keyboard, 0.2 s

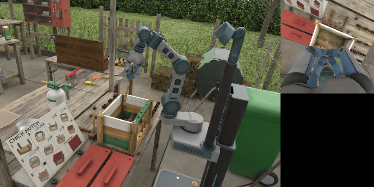R -23 480 1172, -23 97 2, 66 14 73, 7, tips 0 -13 156, 13 0 157, 0 13 157, -13 0 157. Base. Camera 950, 4 45 89, 100 -8 0

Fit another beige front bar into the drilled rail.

> d46 f9 s11 q1 l2 x7
